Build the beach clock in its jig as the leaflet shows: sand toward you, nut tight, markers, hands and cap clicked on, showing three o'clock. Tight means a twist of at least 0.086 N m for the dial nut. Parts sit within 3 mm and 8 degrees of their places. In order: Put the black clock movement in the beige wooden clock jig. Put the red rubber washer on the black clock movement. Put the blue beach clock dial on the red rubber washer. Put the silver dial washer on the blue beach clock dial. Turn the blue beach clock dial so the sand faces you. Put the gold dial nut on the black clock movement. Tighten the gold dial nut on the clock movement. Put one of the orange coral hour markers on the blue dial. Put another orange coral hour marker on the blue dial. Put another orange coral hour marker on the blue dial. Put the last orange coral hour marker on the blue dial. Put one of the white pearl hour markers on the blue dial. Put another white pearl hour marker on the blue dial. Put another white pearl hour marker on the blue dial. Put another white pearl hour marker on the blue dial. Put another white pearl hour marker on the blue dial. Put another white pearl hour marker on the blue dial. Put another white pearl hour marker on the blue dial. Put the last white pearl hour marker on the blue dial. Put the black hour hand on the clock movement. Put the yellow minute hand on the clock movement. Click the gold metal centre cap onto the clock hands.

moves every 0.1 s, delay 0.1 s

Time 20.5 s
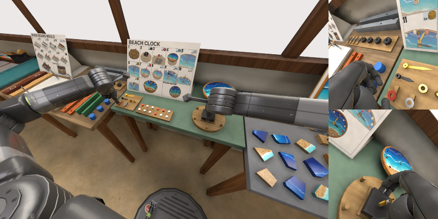C549 R547603335507600503536495593050t516512624i524577625m506577625r490543556l478542551e602544270 L424604365500600500556500417014t517474606i518432608m506457574r490460566l479460559e379552291

R502501500498500506500
R503501500498500505500
R502501500499500503500
R502502499
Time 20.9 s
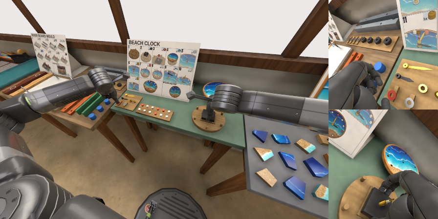C549 R547604335500600500536500593050t516512624i524577625m506577626r490543556l478542551e604545268 L424604365500600500556500417014t517474606i518432608m506457574r490460566l479460559e379552291

R502502499
hold
Rt501528495
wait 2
R501499499501500498500
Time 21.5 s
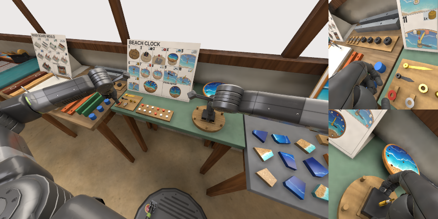C549 R547604336500600500536500593050t516512624i524577625m506577625r490543556l478542551e604545268 L424604366500600500556500417014t517474606i518432608m506457574r490460566l479460559e379552292

R501495499502500495500
R501492498503500494500
R500491498503500494500
R500496498502500496500
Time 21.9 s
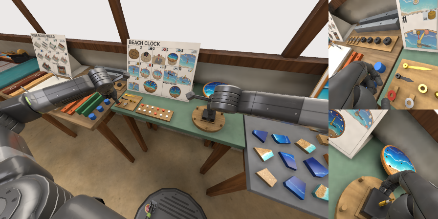C549 R548602335506600503536495593050t516512624i524577625m506577626r490543556l478542551e603543269 L424604365500600500556500417014t517474606i518432608m506457574r490460566l479460559e379552291

R500500499
R500502499
R499501498
R498500498
